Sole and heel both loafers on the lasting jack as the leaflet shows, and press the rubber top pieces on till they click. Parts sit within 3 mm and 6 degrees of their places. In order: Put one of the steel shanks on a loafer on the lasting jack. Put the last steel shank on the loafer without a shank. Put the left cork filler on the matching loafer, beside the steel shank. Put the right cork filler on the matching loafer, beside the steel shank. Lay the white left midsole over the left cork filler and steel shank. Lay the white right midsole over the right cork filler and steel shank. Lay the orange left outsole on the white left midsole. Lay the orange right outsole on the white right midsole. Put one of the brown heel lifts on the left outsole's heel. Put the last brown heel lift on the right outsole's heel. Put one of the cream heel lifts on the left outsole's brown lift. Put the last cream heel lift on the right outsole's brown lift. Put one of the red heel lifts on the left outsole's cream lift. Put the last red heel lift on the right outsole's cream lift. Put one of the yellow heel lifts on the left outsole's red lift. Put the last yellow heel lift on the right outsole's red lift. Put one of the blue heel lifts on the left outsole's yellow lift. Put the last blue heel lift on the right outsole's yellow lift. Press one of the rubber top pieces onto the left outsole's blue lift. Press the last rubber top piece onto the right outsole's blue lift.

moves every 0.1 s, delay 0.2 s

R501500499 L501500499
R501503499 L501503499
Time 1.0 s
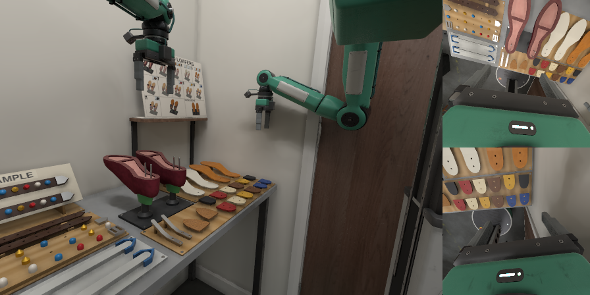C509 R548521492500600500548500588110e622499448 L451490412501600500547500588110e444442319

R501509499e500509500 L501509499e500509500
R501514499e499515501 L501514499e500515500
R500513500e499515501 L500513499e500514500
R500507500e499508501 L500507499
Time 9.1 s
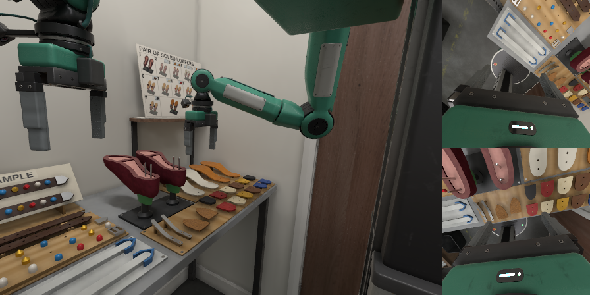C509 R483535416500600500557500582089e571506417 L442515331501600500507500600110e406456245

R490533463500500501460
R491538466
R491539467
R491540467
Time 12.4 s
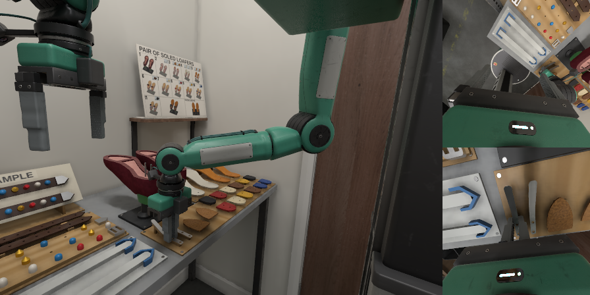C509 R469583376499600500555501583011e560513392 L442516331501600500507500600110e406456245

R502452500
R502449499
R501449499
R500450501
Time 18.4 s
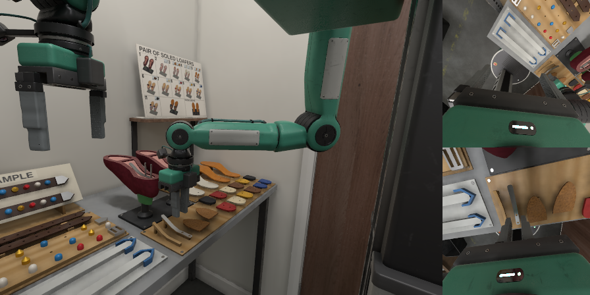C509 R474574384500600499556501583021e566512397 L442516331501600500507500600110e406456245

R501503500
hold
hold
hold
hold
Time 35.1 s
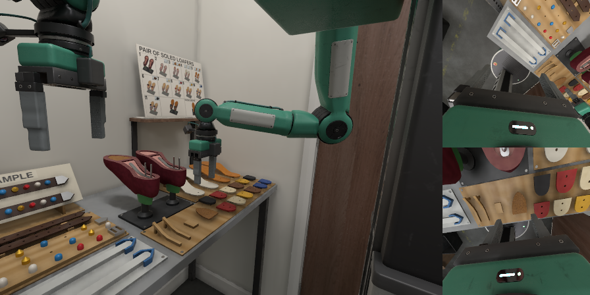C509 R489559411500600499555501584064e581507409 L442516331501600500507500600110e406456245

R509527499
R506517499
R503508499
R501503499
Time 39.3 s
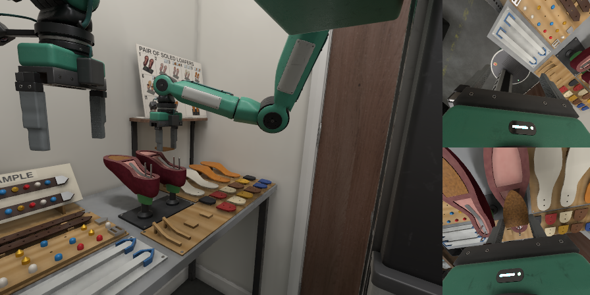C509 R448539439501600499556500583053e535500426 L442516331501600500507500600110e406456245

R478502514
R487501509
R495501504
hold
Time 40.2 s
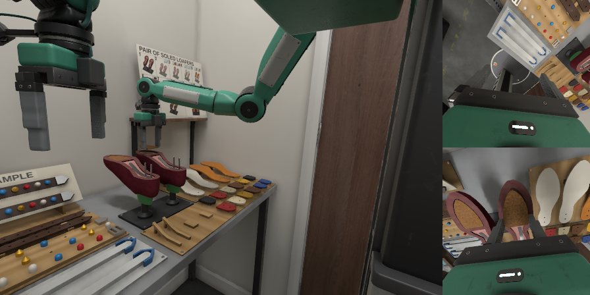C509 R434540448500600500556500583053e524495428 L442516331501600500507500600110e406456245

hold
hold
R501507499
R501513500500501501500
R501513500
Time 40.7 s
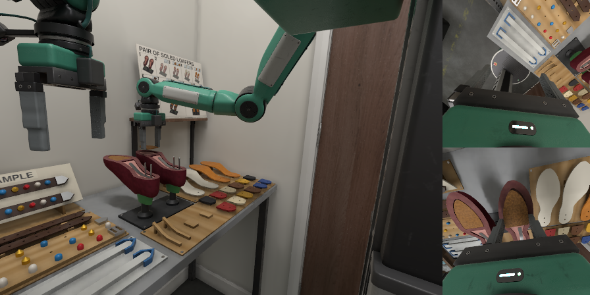C509 R434540448500600500555500584053e524495428 L442516331501600500507500600110e406456245

R501509500
R501505499
R501502499
hold
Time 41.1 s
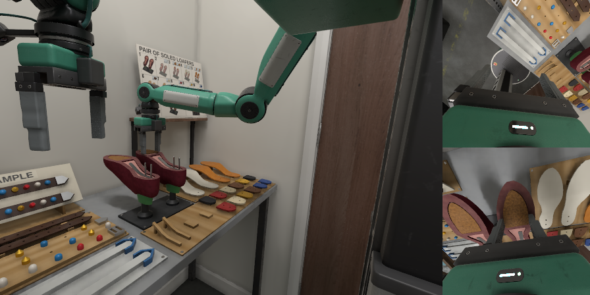C509 R434545448499600500556501583053e524495427 L442516331501600500507500600110e406456245

hold
R501501500500500500510
hold
hold
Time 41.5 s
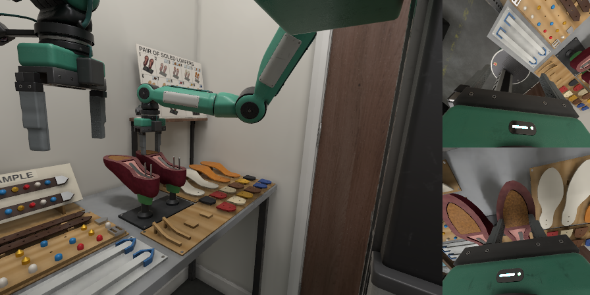C509 R434545448499600500556500583064e524495427 L442516331501600500507500600110e406456245

hold
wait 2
R502488500
R505477501
R515477504
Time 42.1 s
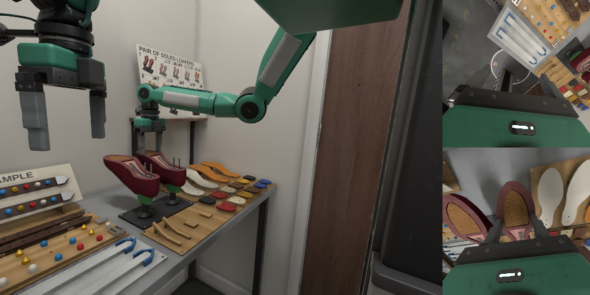C509 R434543448500600500556500583063e524495428 L442516331501600500507500600110e406456245

R527484507500500500503
R539492511
R546498513
R549502515500499500500
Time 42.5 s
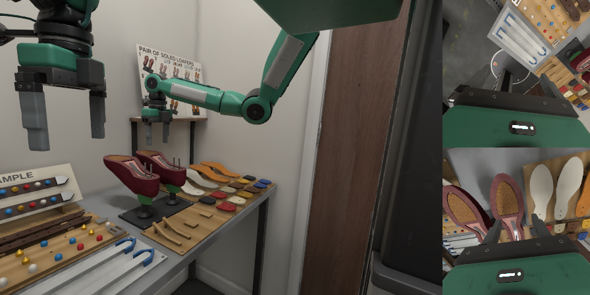C509 R445535451499600500556500583066e534497431 L442516331501600500507500600110e406456245

R549506514500499499503
R543517512
R536529510
R524540507
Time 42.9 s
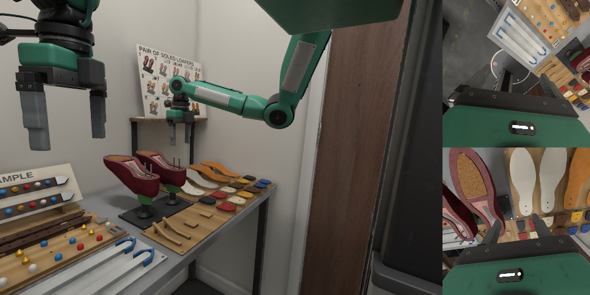C509 R465539457500600500555500584069e553500433 L442515331501600500507500600110e406456245

R513547504
R506550501
R503549500
R503543500
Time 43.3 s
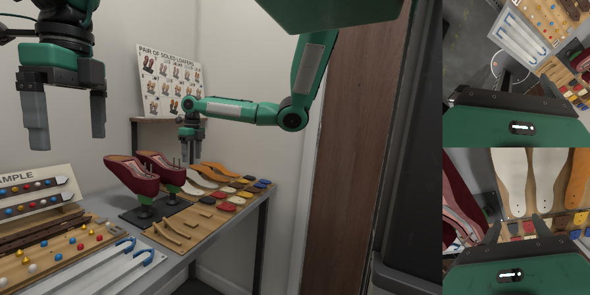C509 R472558459500600500555500584069e560502430 L442515331501600500507500600110e406456245

R503536500
R502526500
R501515500500500501500
R501507500
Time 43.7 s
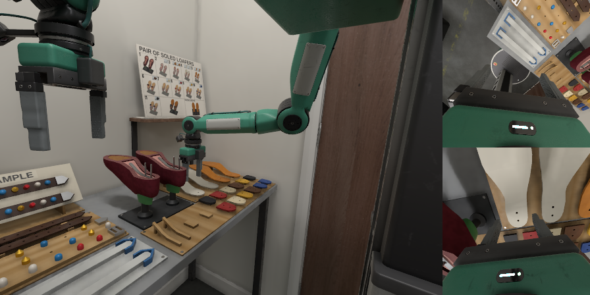C509 R473574459500600500555500584069e558503427 L442515331501600500507500600110e406456245

hold
hold
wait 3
R501513500
R501524500
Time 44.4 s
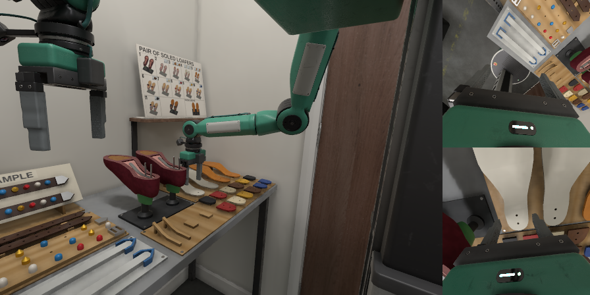C509 R473576459500600500555501584069e558503426 L442516331501600500507500600110e406456245

R501524499
R500517500
R500510499
hold
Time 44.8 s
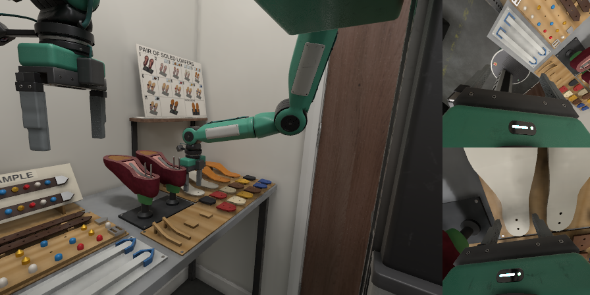C509 R473583459500600500555501584069e556504425 L442516331501600500507500600110e406456245

hold
R501500500500501500480
hold
hold
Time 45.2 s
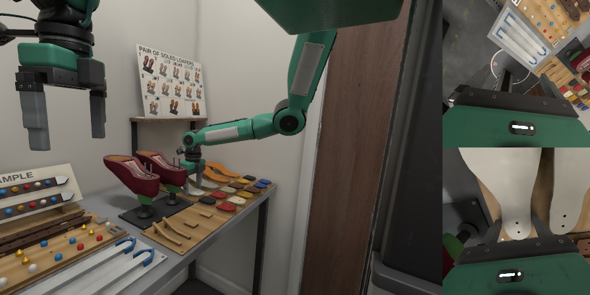C509 R473586459500600500555500583069e555504425 L442515331501600500507500600110e406456245

hold
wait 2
R501484500
R501466500
R501455500
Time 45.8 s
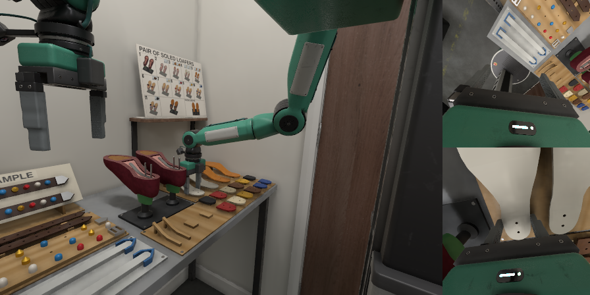C509 R473585459500600499556500583060e556504425 L442516331501600500507500600110e406456245

R502449499
R502446499
R501446499
R499447496
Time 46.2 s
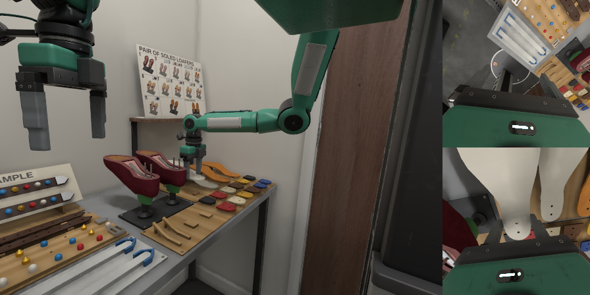C509 R473564459499600500556500583060e561502429 L442516331501600500507500600110e406456245

R496449491
R489461479
R481474466
R477489457
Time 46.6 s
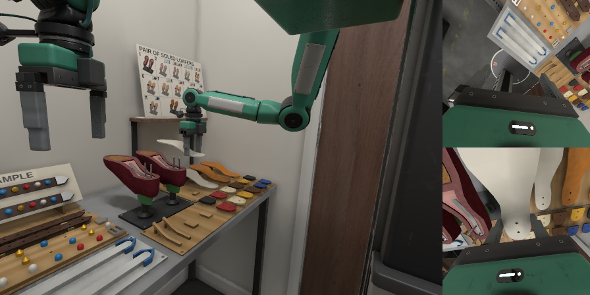C509 R472544457499600500556500583060e561501431 L442516331501600500507500600110e406456245

R474499453
R473503452
R474504452
R474505452
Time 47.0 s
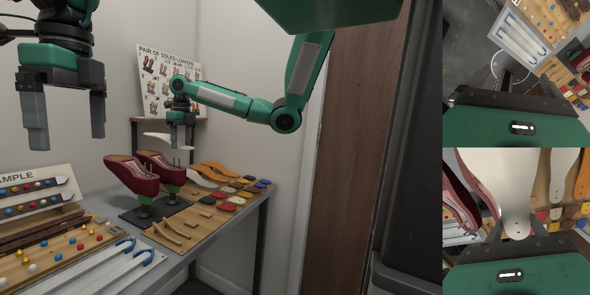C509 R460537438500600500556500583060e548504423 L442516331501600500507500600110e406456245

R474504453
R476503457500499501500
R480504463
R486503475
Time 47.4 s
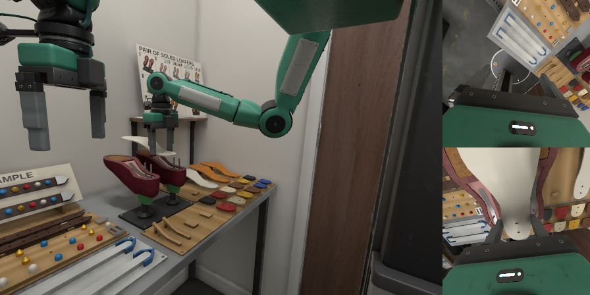C509 R448539417500600500556500583060e537506413 L442516331501600500507500600110e406456245

R492501485
R497500493
R500501497
hold
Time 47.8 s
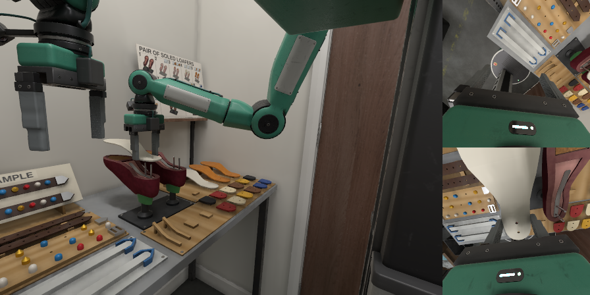C509 R442539407499600500555501584060e533506409 L442516331501600500507500600110e406456245

hold
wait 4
R501504500
R501508500
R501509500
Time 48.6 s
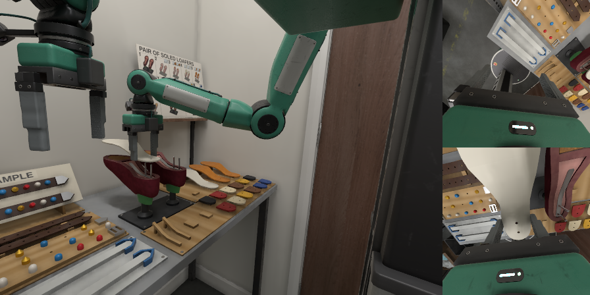C509 R442540407499600500555501584060e533506408 L442516331501600500507500600110e406456245

R500507500
R500506500
R501506500
hold
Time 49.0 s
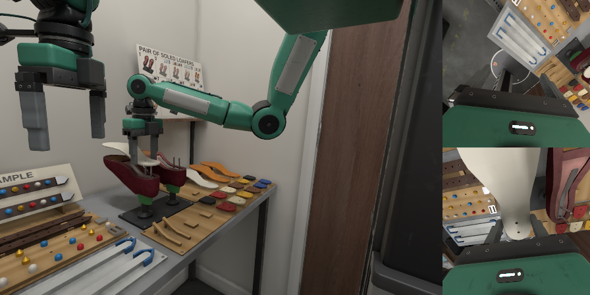C509 R442543407499600500555501584060e533506408 L442516331501600500507500600110e406456245

hold
hold
R501509500
R501517500
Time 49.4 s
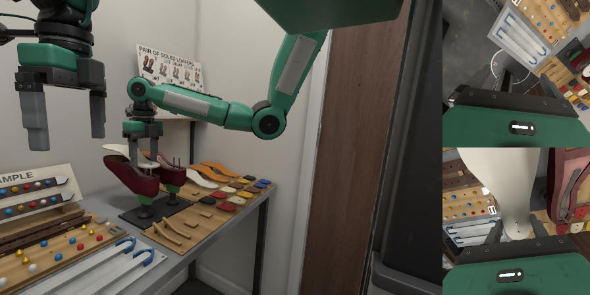C509 R442544407499600500555501584060e533506408 L442516331501600500507500600110e406456245

R501520500
R501519500500500500510
R501512499
hold
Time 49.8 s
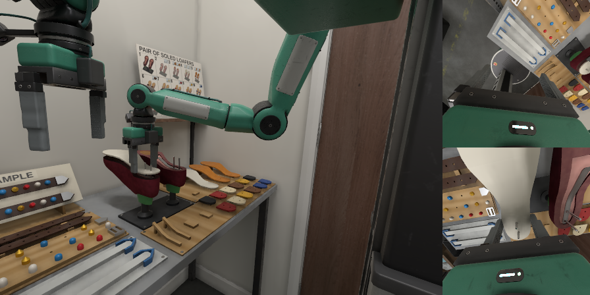C509 R442551407500600499555501584060e534506407 L442516331501600500507500600110e406456245

hold
hold
hold
R501486500e499498506
R502471502
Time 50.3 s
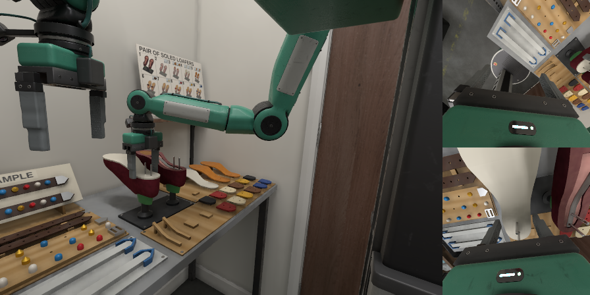C509 R442553407500600499555501584070e534507407 L442516331501600500507500600110e406456245

R505463508
R511464515
R518475527
R523488538
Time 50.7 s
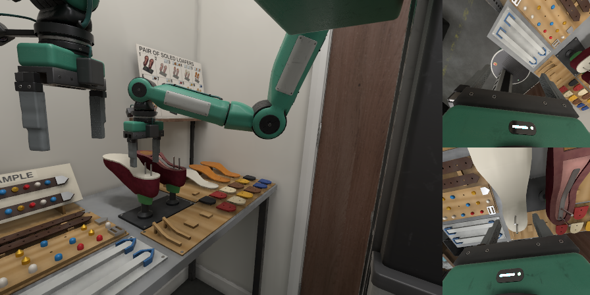C509 R443542409499600500555501583070e534506410 L442516331501600500507500600110e406456245

R526497543
R527499544
R527501543
R527501543
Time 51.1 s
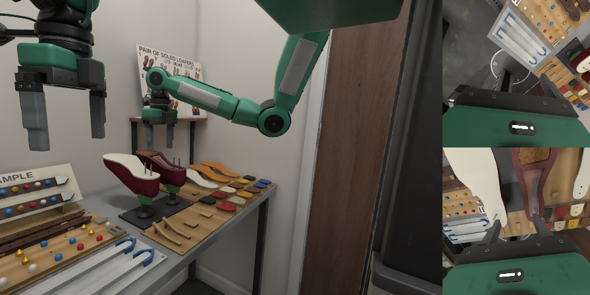C509 R452535423499600500555501584070e542505418 L442516331501600500507500600110e406456245

R527501544
R527504543
R526511542
R524518540
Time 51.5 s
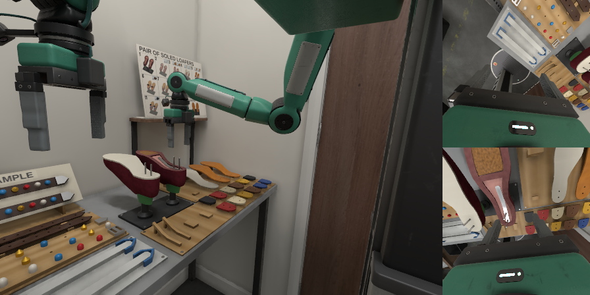C509 R465535445500600499555501584070e556501429 L442516331501600500507500600110e406456245

R522527535
R520534531
R517539527
R515541525
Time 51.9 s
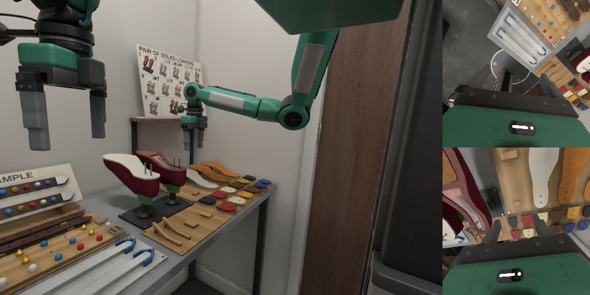C509 R476545461500600499555501584070e564499434 L442515331501600500507500600110e406456245

R515542524
R515541524
R514537521
R511531517
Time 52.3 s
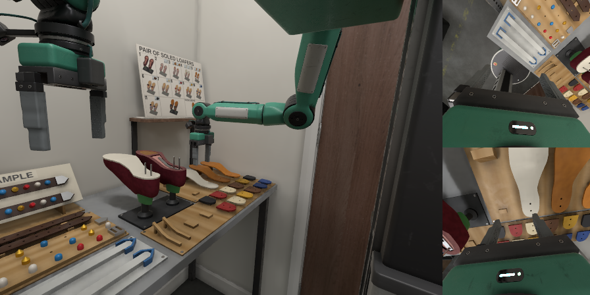C509 R483563473500600499555501584070e566499434 L442515331501600500507500600110e406456245

R508522512
R504513506
R502506502
R501502500
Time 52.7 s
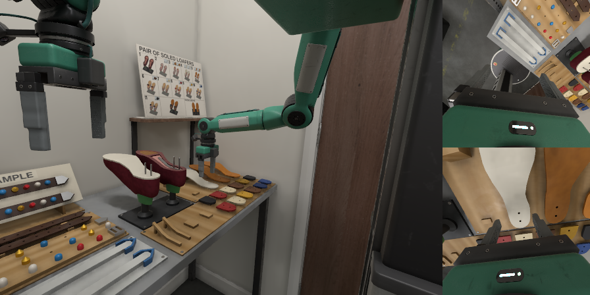C509 R487575479500600499555501584070e565499435 L442515331501600500507500600110e406456245

hold
hold
R501500500
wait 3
R501513500
R501524500
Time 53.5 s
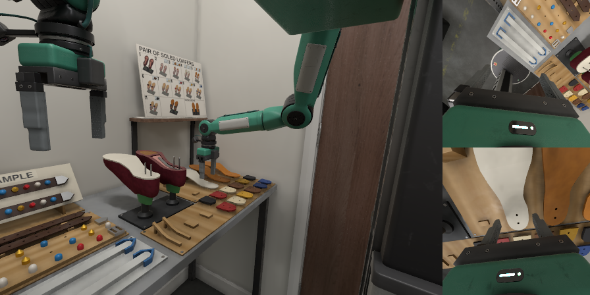C509 R487576480500600500555500584070e565499435 L442516331501600500507500600110e406456245

R501524500
R500517500
R501510500
hold
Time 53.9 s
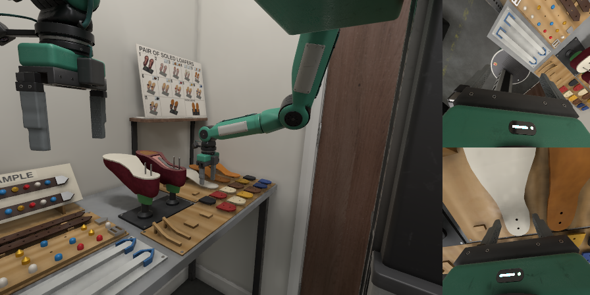C509 R487584480500600499555500584070e561499433 L442516331501600500507500600110e406456245

hold
R501500499500500500480
hold
hold
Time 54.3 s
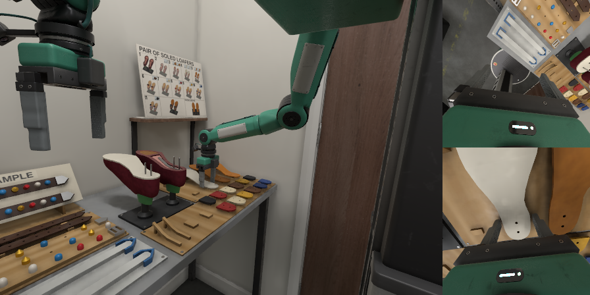C509 R487586480500600500555500584070e561499433 L442515331501600500507500600110e406456245

hold
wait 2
R500485499
R499469497
R496459491
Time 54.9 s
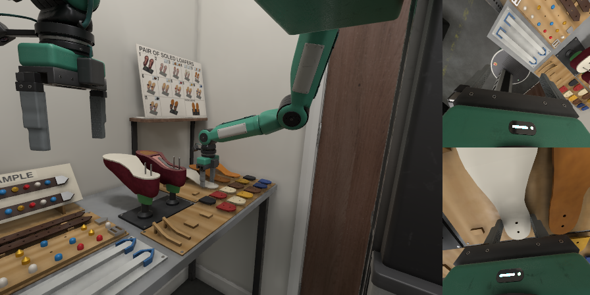C509 R488585480500600499555500584060e562499433 L442516331501600500507500600110e406456245

R493455485
R491454482
R490453481
R490453481
